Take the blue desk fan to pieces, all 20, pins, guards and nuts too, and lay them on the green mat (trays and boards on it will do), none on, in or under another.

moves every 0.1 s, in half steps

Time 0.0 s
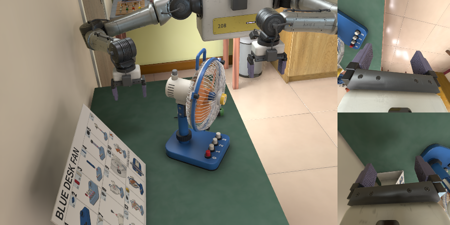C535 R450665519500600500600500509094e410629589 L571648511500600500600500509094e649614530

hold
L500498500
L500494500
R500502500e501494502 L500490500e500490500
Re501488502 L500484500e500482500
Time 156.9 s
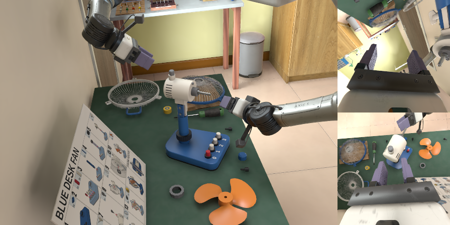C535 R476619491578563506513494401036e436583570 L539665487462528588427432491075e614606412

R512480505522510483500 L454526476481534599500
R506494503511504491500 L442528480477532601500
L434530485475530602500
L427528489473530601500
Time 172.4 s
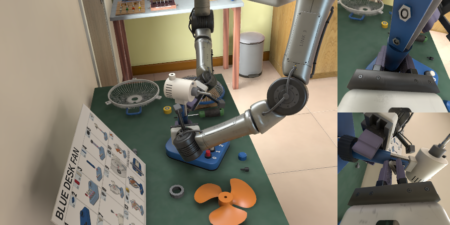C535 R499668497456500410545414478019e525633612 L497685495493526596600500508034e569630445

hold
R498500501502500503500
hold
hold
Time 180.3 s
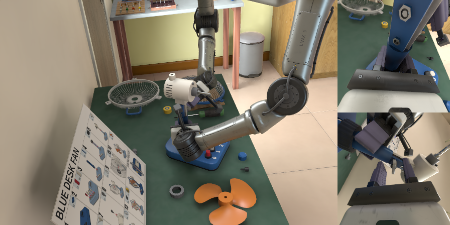C535 R499668498456500410560426471042e530633612 L497685495493526596600500508034e569630445

hold
hold
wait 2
R502500499482500460500
R502500499462500422500
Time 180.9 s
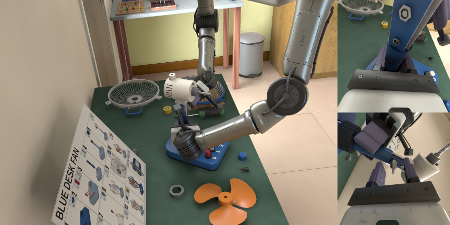C535 R500668498456500410559424472046e529633613 L497685495493526596600500508034e569630445

R499500498453500402500
R499500498452500401500
R500500500451500399500
R501502502451500399500
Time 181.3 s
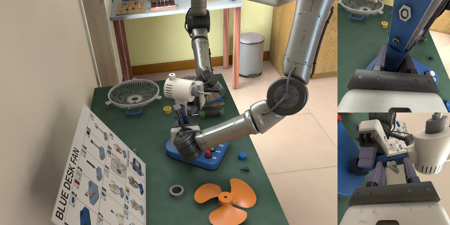C535 R500668498456500410485401507046e519633613 L497685495493526596600500508034e569630445

R502502499451500399500
R502500499451500399500
R502498499451500399500
R500500500451500399500
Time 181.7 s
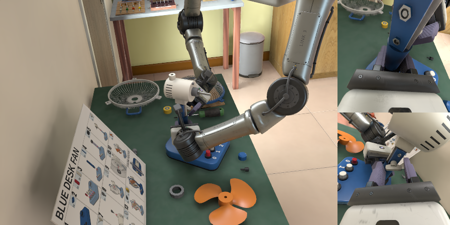C535 R500668498456500410426444536046e510633612 L497685495493526596600500508034e569630445

R500500500452500401500
R502500499451500399500
R502500499451500399500
R499500498451500399500
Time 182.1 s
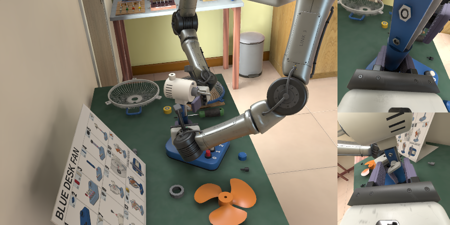C535 R500668498456500410412521543046e504632611 L497685495493526596600500508034e569630445

R500500500451500399500
R500498500451500399500
R502500499451500399500
R500500500451500399500
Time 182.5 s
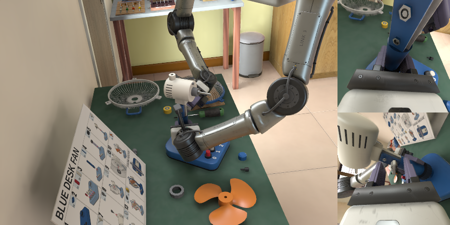C535 R500668497456500410453585523046e500632609 L497685495493526596600500508034e569630445

R500500500451500399500
R500500500451500399500
R502500499451500399500
R502500499451500399500
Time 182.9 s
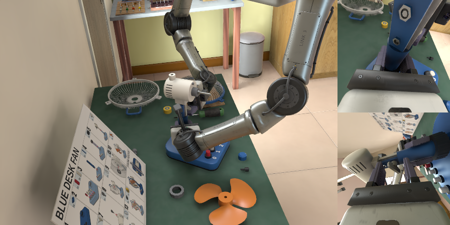C535 R500668498456500410523597489046e497631608 L497685495493526596600500508034e569630445

R500500500451500399500
R500500500451500399500
R500500500451500399500
R500500500451500399500
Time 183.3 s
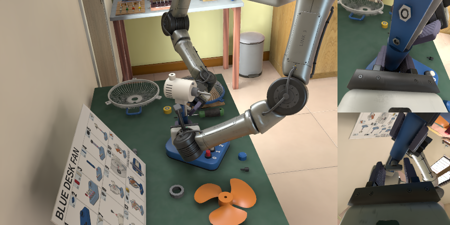C535 R500668498456500410574557464046e494631607 L497685495493526596600500508034e569630445

R500500500451500399500
R500500500451500399500
R502500499451500399500
R502502499451500399460
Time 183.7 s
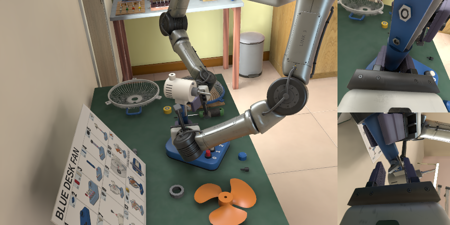C535 R500668498456500410586470458046e492631606 L497685495493526596600500508034e569630445

R500500500454500404460
R500500500459500417460
R500500500476500449460
hold
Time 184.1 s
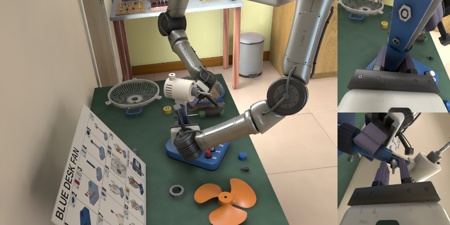C535 R499668498456500410554420474022e491630606 L497685495493526596600500508034e569630445

R500500500498500497500
hold
hold
hold
R502500499518500540500
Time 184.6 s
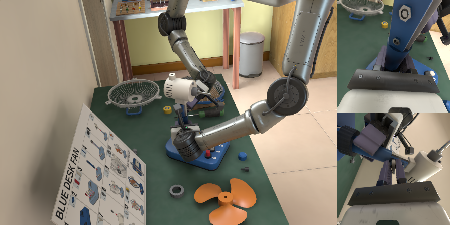C535 R499668498456500410552419474014e491630606 L497685495493526596600500508034e569630445

R502500499539500579500e501500502
R500500500547500598500
R500500500548500599500
R501500502549500601500
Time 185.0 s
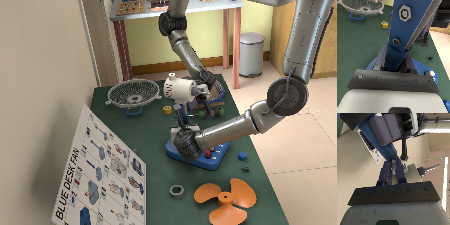C535 R500668497456500410587475458014e492631606 L497685495493526596600500508034e569630445

R500500500551500600500
R500500500551500600500
R501500502552500602500
R499500503550500603500
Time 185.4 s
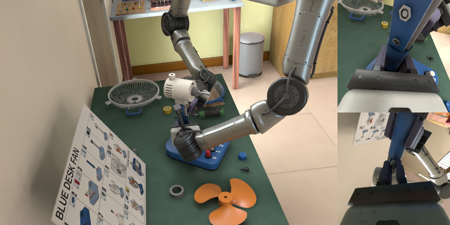C535 R500668497456500410576553463014e495631607 L497685495492526596600500508034e569630445

R499500503549500601500e507500505
R499500503549500601500
R498500501549502601500
R499500503549502601500
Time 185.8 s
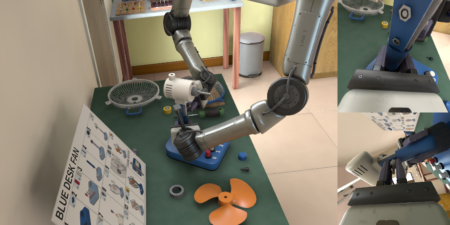C535 R500668497456500410527595487014e497631608 L497685495492526596600500508034e569630445

R499498503551502600500
R499498503551502600500
R499498503551502600500
R499498503549502601500
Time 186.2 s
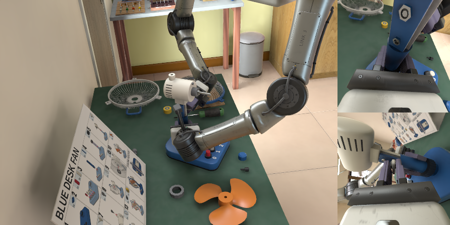C535 R500669497456500410449582525014e501632609 L497685495493526596600500507034e569630445

R499498503549502601500
R499496503550502603500e518502508
R499496503550502603500
R501496502549502601500
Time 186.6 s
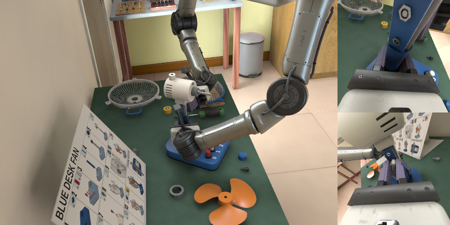C535 R500669498456500410413525542014e505632611 L497685495493526596600500507034e569630445

R501496502549502601500
R501496502549502601500
R500496500549500601500 L499500498
R501496502549500601500
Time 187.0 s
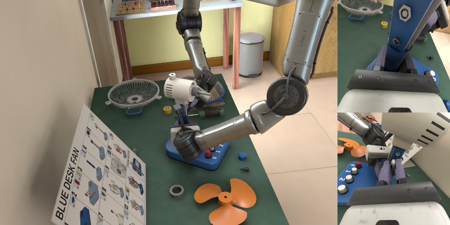C535 R500669498456500410424447537014e511633612 L497685495493526596600500507034e569630445

R501496502549500601500
R503496501549500601500
R503498501549500601500
R503498501549500601500
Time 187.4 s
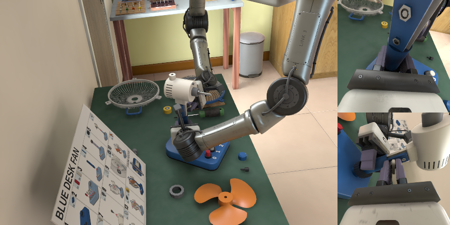C535 R499668498456500410490401504014e519633613 L497685495493526596600500507034e569630445

R503498501548500599532
R503498501545500594500e555500499
R503498501541500583500e560498496
R503500501524500551500
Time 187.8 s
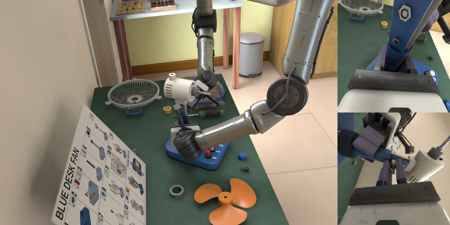C535 R499668498456500410548416477014e529633613 L497685495493526596600500507034e569630445

R501500502511500519500
hold
R499498498
hold
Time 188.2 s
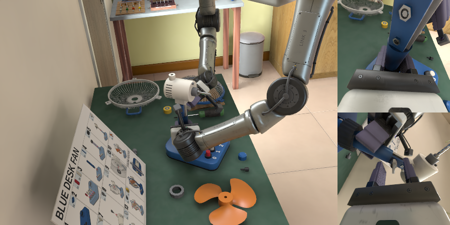C535 R500668498456501410560426470044e531633613 L497685495493526596600500508034e569630445

hold
hold
R499500498480500461500
R499500498461500423500
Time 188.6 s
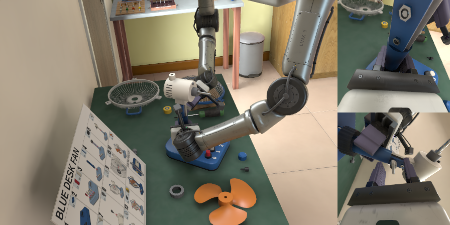C535 R500668498456500410546414478046e530633613 L497685495493526596600500508034e569630445

R500500500452500405500
R500500500452500401500
R500500500451500399500
R499500498452500401500
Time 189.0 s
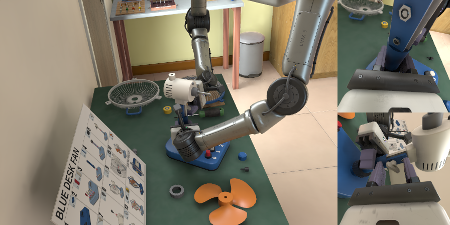C535 R500668498456500410477403512046e520633613 L497685495493526596600500508034e569630445

R500500500452498401500
R500500500452498401500
R500500500452500401500
R502500499452500401500
